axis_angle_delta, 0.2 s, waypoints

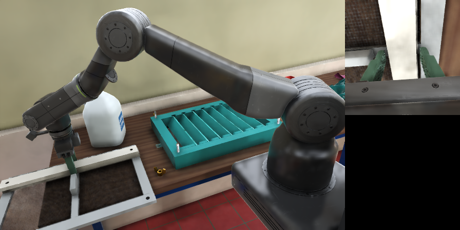R 454 574 36, 0 -1 -100, 100 0 0, 56. Base. Camera -301 420 533, 86 -25 -45, -33 -94 -9

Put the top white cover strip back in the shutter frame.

position: 0.0 0.0 0.0; rotation: 0.88 -0.33 -0.35 0.4; gripper: 3.2
base: 0.0 0.0 0.0
